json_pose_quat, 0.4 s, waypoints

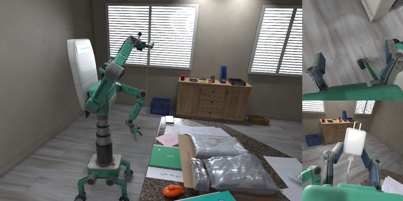R 428 41 1562, 66 73 -18, 73 -68 -4, 40. L 348 152 589, 54 -22 -81, -37 -93 0, 116. Base. Camera 462 -1526 1655, 0 94 -35, 100 1 4
{"right": {"position": [0.428, 0.041, 1.562], "rotation": [0.271, -0.708, -0.296, -0.581], "gripper": 0.040}, "left": {"position": [0.348, 0.152, 0.589], "rotation": [0.058, 0.935, -0.179, 0.300], "gripper": 0.116}, "base": [0.000, 0.000, 0.000]}

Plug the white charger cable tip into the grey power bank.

{"right": {"position": [0.432, 0.053, 1.648], "rotation": [0.338, -0.635, -0.341, -0.605], "gripper": 0.030}, "left": {"position": [0.334, 0.102, 0.501], "rotation": [0.072, 0.921, -0.202, 0.325]}}
